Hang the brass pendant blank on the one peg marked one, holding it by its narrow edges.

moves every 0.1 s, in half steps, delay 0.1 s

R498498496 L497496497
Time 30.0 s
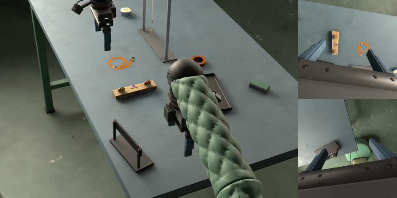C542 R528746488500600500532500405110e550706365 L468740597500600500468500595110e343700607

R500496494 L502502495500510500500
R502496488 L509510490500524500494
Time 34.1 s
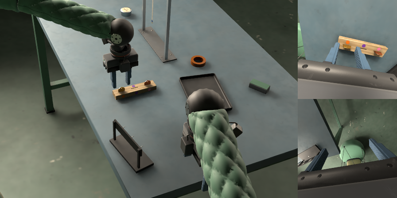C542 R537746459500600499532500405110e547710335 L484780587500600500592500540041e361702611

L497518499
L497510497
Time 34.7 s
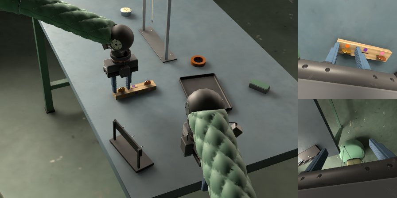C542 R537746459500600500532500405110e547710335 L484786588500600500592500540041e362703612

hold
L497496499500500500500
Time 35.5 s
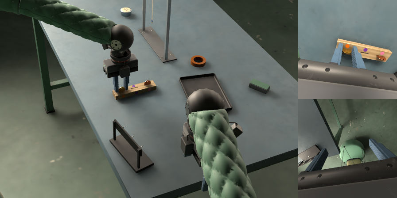C542 R537746459500600500532500405110e547710335 L484786588500600500592500540024e362703612

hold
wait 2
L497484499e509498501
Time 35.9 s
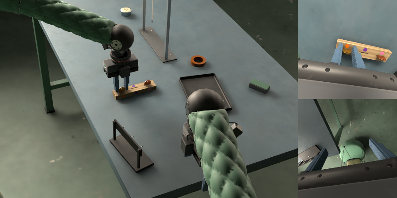C542 R537746459500600500532500405110e547710335 L484786588500600500592500540024e362703612

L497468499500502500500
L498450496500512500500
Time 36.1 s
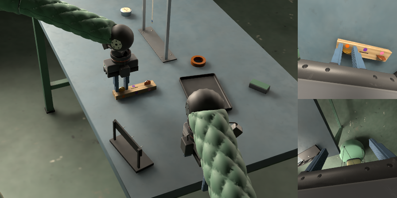C542 R537746459500600500532500405110e547710335 L484785588500600500592500540024e362703612

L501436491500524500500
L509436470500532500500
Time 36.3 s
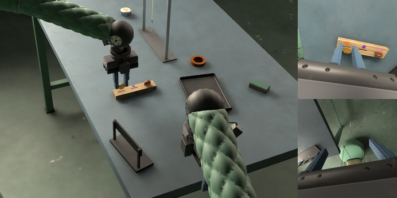C542 R537746459500600499532500405110e547710335 L484782588500600500592500539024e361703612

L519448447500536500500
L528470427500538500500
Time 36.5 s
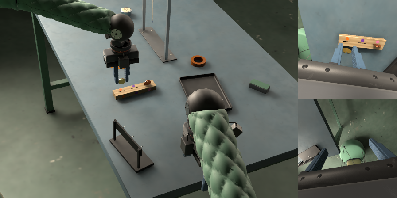C542 R537746459500600499532500405110e547710335 L485774585500600500597500526024e362700611

L531492420500538500500
L531502420500538500500
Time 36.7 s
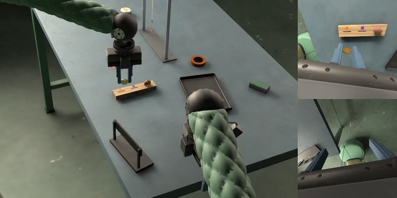C542 R537746459500600500532500405110e547710335 L488771578500600500599500512024e367693609

L530502418499538498500
R497496499 L530500418499536498500
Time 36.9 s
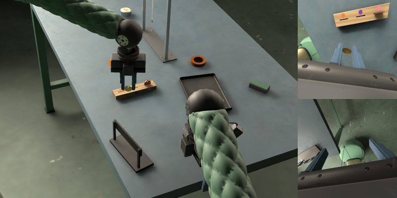C542 R537746459500600499532500405110e547710335 L491771569500600500600500498024e374687608

L531500415500538500500
L532502417500538500500
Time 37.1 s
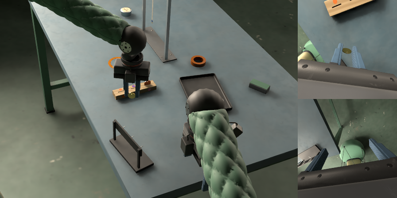C542 R537746459500600499532500405110e547710335 L494772563500600500599500487024e381683606

L532502417499538498500
L531502420497538499500e583480480
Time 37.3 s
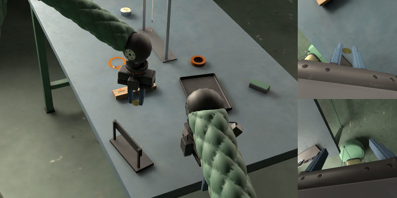C542 R537746459500600499532500405110e547710335 L498772552500600501595501470024e389678603

L531500420497536499500e584482478
L531502420500536500500e587482474
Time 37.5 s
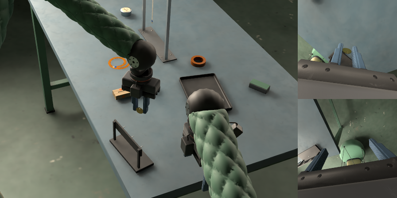C542 R537746459500600499532500405110e547710335 L502773544500600500590500457024e397675601

L530502418500538500500e589482469
L532502417500538500500e590482466
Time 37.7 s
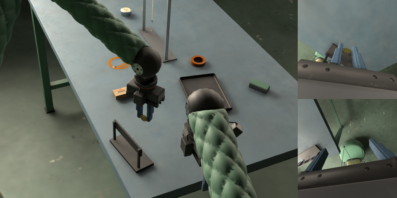C542 R537746459500600499532499405110e547710335 L505773535500600500584500445024e405672598

L528500418499538498500e583490469
L516502424499538498500
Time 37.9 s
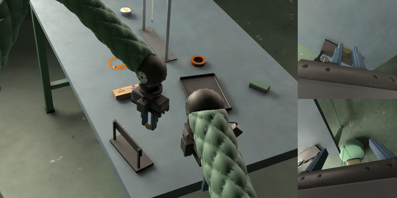C542 R537746459500600499532500405110e547710335 L509774527499600501575501434024e414670594

L498506434499534498500
L483506451500524500500
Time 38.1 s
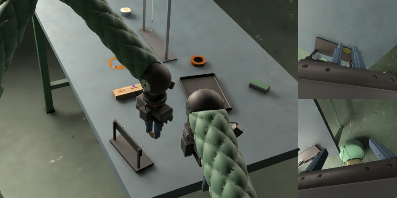C542 R537746459500600500532500405110e547710335 L511774520500600500568500426024e420669592

L478504468498512501500
L481502482
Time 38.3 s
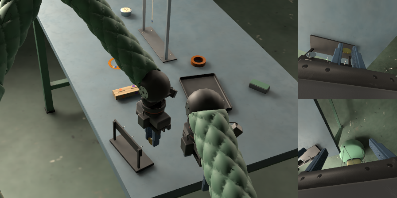C542 R537746459500600499532500405110e547710336 L510775514500600501558500419024e423668590

L485502491
L490500496
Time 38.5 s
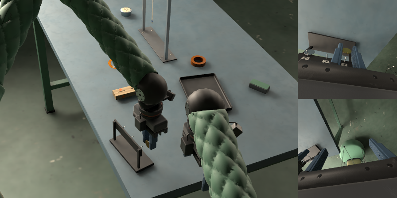C542 R537746459500600500532500405110e547710335 L508776511500600500555500417024e424668590

L494498496
hold
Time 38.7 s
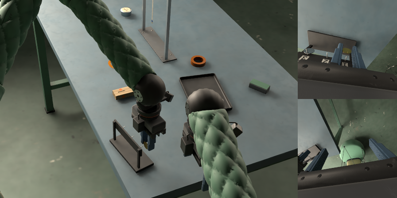C542 R537746459500600500532500405110e547710335 L507776510500600500556500417024e423668590

hold
hold
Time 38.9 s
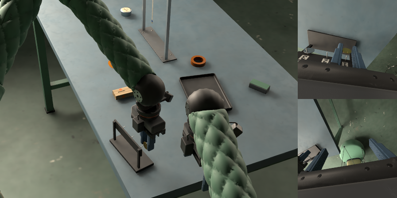C542 R537746459500600500532500405110e547710335 L506776510500600500556500417024e423668590

L494500492
L490500487
L491500489
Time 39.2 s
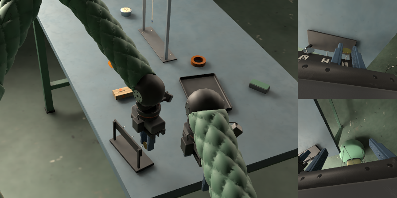C542 R537746459500600499532500405110e547710335 L506776510500600500556500417024e424668590

L493498494
hold
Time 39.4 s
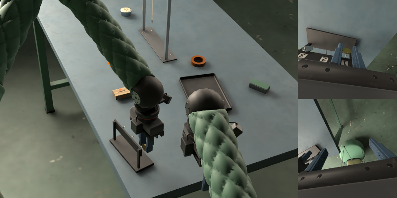C542 R537746459500600500532500405110e547710335 L505777509500600500556500417024e424668589

hold
hold
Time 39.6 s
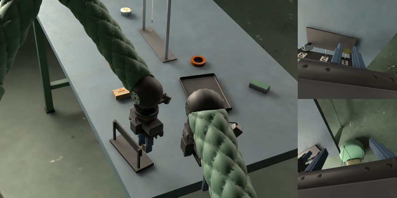C542 R537746459500600500532500405110e547710335 L505777509500600500556500417024e424668589

L496496495
hold
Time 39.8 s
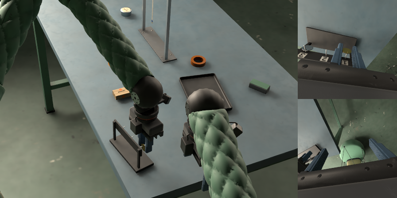C542 R537746459500600500532500405110e547710335 L505777509500600500556500417024e424668589

L493498494
L493498494
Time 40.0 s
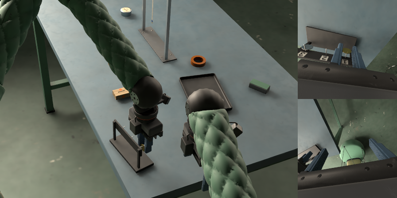C542 R537746459500600500532500405110e547710335 L505777508500600500556500417024e424667589

L491498493
L490498491
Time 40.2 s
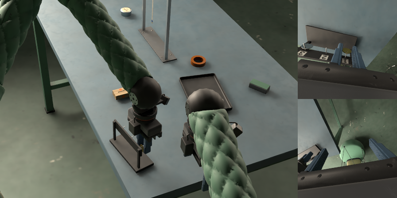C542 R537746459500600500532500405110e547710335 L504777508500600500556500417024e424667589

L491500493
L491500495
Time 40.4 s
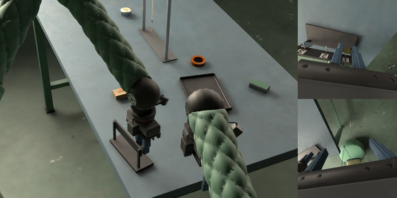C542 R537746459500600500532500405110e547710335 L503777507500600500556500417024e423667589

L494498496
hold
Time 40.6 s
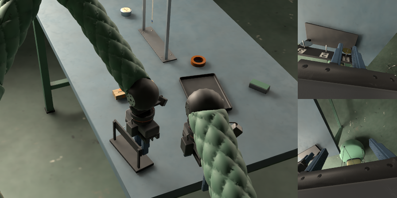C542 R537746459500600500532500405110e547710335 L502777507500600500556500417024e423667589

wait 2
L499498498502500499514
hold
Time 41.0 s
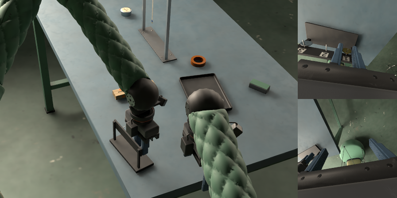C542 R537746459500600500532500405110e547710335 L502777507500600500556500417024e423667589

hold
hold
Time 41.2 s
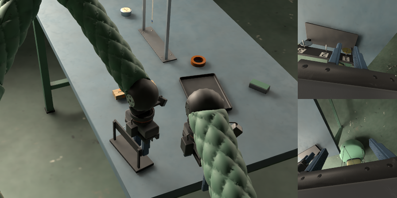C542 R537746459500600500532500405110e547710335 L502777507500600500556500417038e424667589

L499492498
L499482498
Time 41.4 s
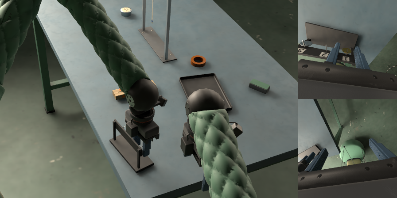C542 R537746459500600500532500405110e547710335 L502777507500600500556500417038e424667589

L500468500
L503452501
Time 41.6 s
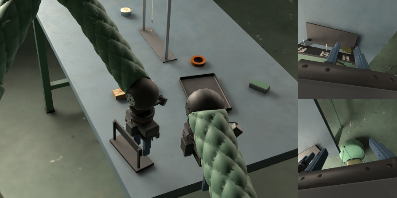C542 R537746459500600500532500405110e547710335 L502776507500600500556500417038e423666589

L503438501
L502430499
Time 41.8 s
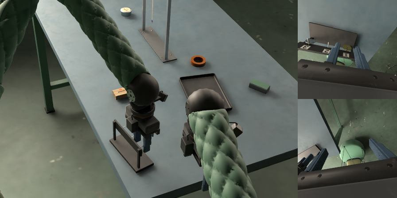C542 R537746459500600500532500405110e547710335 L502771507500600500556500417038e421665589

L502430499
L499438498
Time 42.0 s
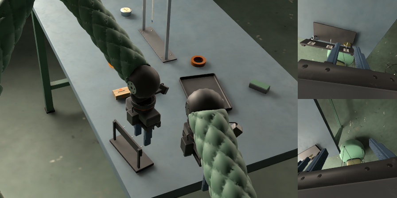C542 R537746459500600500532500405110e547710335 L503764507500600500556500417038e417663589

L499450498
L499462498
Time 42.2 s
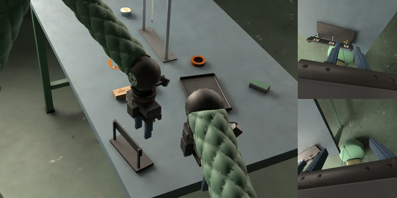C542 R537746459500600500532500405110e547710335 L503757507500600500556500417038e415661588

L499474498
hold
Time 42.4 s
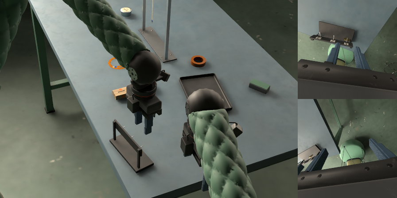C542 R537746459500600500532500405110e547710335 L503754507500600500556500417038e413660588

hold
hold
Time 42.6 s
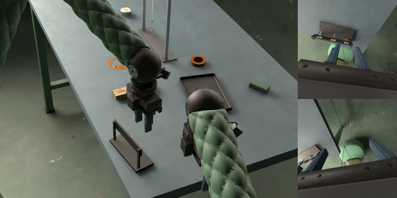C542 R537746459500600500532500405110e547710335 L503752507500600500556500417038e413659588

hold
hold
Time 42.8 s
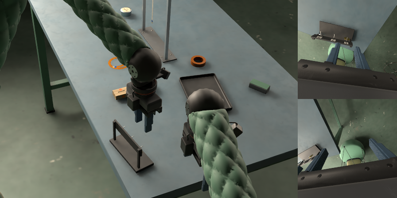C542 R537746459500600500532500405110e547710335 L503752507500600500556500417038e413659588

hold
L499498498
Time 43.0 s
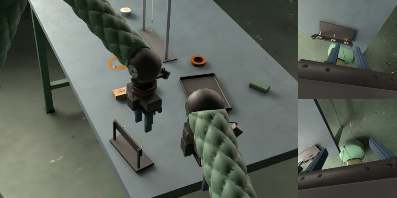C542 R537746459500600500532500405110e547710335 L503752507500600500556500417038e413659588

hold
hold
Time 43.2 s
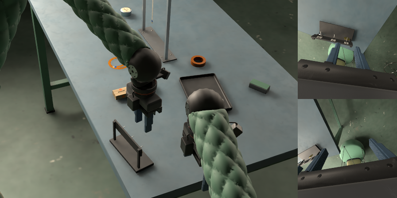C542 R537746459500600500532500405110e547710335 L503752507500600500556500417038e413659588

hold
hold
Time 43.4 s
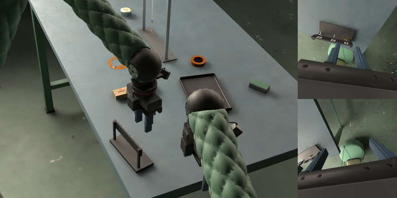C542 R537746459500600500532500405110e547710335 L503752507500600500556500417038e413659588

hold
hold
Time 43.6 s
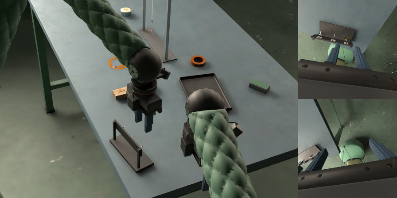C542 R537746459500600500532500405110e547710335 L503752507500600500556500417038e413659588

hold
hold
